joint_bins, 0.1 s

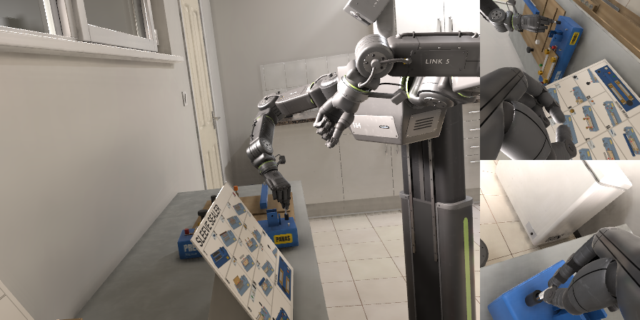R joints 61 75 -93 124 100 -42 -56, 329 -196 110, -2 3 -100, 0 100 3, 0, tips 13 33 105, 14 47 106, 5 37 55, -8 35 49, -18 34 45. L joints 123 76 -112 112 122 -64 -92, 471 269 367, 57 -2 -82, 34 92 21, 0, tips 15 -31 91, 16 -48 92, 6 -37 62, -8 -34 56, -18 -33 50. Torso joints 791. Base. Camera 1009 1031 535, -40 -90 -18, -90 42 -13

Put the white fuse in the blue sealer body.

127 129 129 127 134 128 124 0 128 128 128 128 128 128 128 128 128 128 128 128 128 128 128 128 128 128 128 128 128 128 0 128 128 128 128 128 128 128 128 128 128 128 128 128 128 128 128 128 128 128
